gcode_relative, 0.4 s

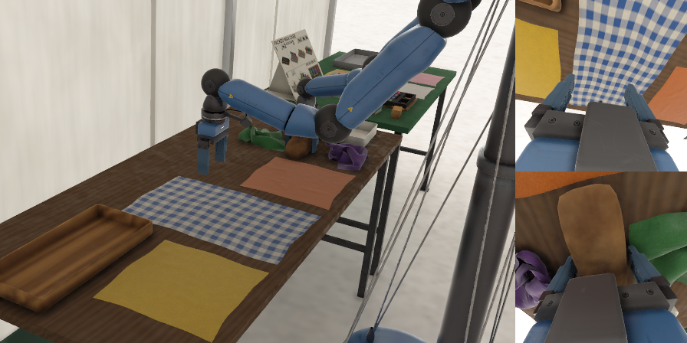R 559 -442 820, 0 0 -100, 100 -1 0, 94. L 605 241 985, 0 0 -100, 0 -100 0, 94. Base. Camera -43 1637 1632, 32 -86 -40, -92 -38 7

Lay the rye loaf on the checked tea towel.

T1 G91 G1 X0.1 Y0.0 Z0.4 A0.0 B0.0 C0.0 S88.2
